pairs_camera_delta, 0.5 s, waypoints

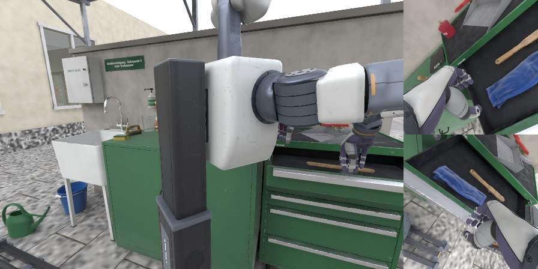R 501 118 649, -5 100 4, 36 -1 93, 17, tips 16 33 123, 21 63 125, 4 66 124, -13 67 121, -28 69 110. L 386 28 851, 0 99 17, -39 16 -91, 55, tips 15 -12 124, 21 -82 125, 4 -82 126, -12 -82 122, -27 -83 110. Base. Camera 340, -2 -98 -22

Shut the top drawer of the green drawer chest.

R: position x=-29 y=+71 z=-39 rotation rx=-0.2 ry=-0.1 rz=+0.2 grip=+7 thumb thumb_x=-1 thumb_y=-6 thumb_z=+2 index index_x=+0 index_y=+3 index_z=+1 middle middle_x=+0 middle_y=+0 middle_z=+1 ring ring_x=+0 ring_y=+0 ring_z=+0 little little_x=+0 little_y=+0 little_z=+0 | L: position x=-16 y=-10 z=-1 rotation rx=+0.0 ry=+0.0 rz=+0.2 grip=-1 thumb thumb_x=+0 thumb_y=+1 thumb_z=+0 index index_x=+0 index_y=-1 index_z=+0 middle middle_x=+0 middle_y=+0 middle_z=-1 ring ring_x=+0 ring_y=+0 ring_z=+0 little little_x=+0 little_y=+0 little_z=+0
